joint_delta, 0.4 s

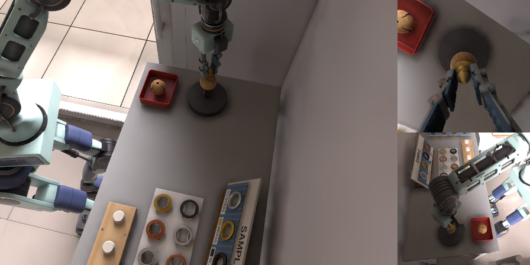R joints -22 37 -16 72 10 73 66, 598 127 172, 0 0 -100, 87 50 0, 24. Torso joints 332. Camera 512 -493 952, 5 46 -89, 100 -6 2

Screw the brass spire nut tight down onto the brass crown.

R499500499501501499505536
